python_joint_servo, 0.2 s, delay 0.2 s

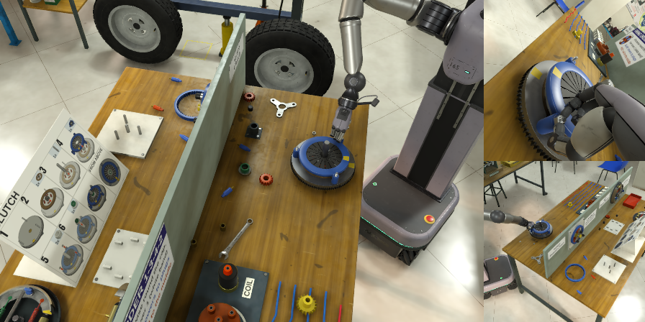R joints 126 54 20 119 28 24 -91, 476 -191 75, 5 1 -100, 95 29 5, 3, tips 14 27 90, 15 48 90, 6 37 60, -8 34 54. Torso joints 798. Base. Camera 1463 282 1244, -46 -43 -78, -69 73 0
arm.servo_j([2.194, 0.941, 0.344, 2.072, 0.483, 0.420, -1.593])
arm.gripper.move(0.003)
arm.move_thumb(0.014, 0.027, 0.090)
arm.move_index(0.015, 0.048, 0.090)
arm.move_middle(0.006, 0.037, 0.060)
arm.move_ring(-0.008, 0.034, 0.054)
torso.move(0.798)
base.move(0.000, 0.000, 0.000)

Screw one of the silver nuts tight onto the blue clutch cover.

arm.servo_j([1.950, 0.759, 0.676, 2.086, 0.826, 1.258, -0.888])
arm.gripper.move(0.000)
arm.move_thumb(0.016, 0.033, 0.088)
arm.move_index(0.017, 0.042, 0.089)
arm.move_middle(0.006, 0.037, 0.055)
arm.move_ring(-0.008, 0.034, 0.051)
